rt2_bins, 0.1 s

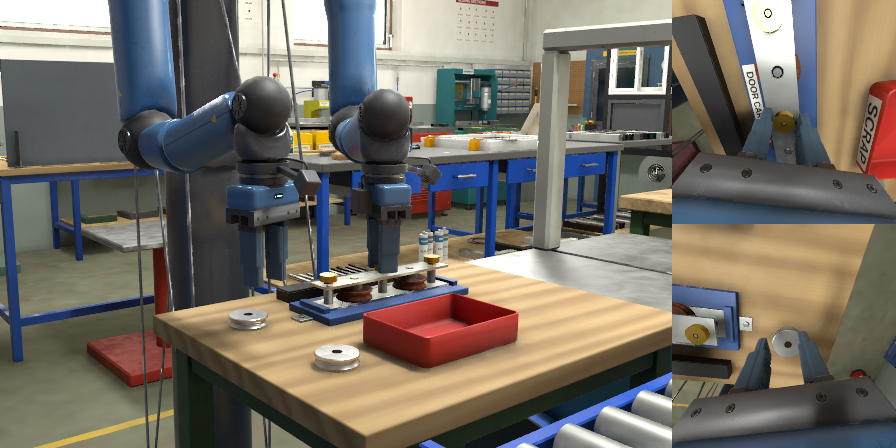R 418 -195 957, 0 0 -100, 30 -95 0, 36. L 412 19 943, 0 0 -100, 95 -30 0, 31. Base. Camera 1235 -698 1191, -78 60 -17, 61 80 0

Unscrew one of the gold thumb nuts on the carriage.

0 128 128 128 128 128 128 157 128 128 128 128 128 83 171 128 128 128
